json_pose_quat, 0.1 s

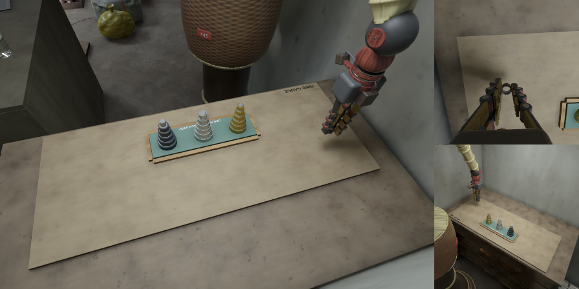R 349 516 102, 0 1 -100, 73 -68 -1, 19. Camera 887 446 635, -50 -27 -83, -51 86 3
{"arm": {"position": [0.349, 0.516, 0.102], "rotation": [0.006, -0.917, -0.399, -0.005], "gripper": 0.019}}

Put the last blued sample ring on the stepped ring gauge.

{"arm": {"position": [0.378, 0.469, 0.123], "rotation": [0.002, -0.917, -0.399, -0.001], "gripper": 0.011}}
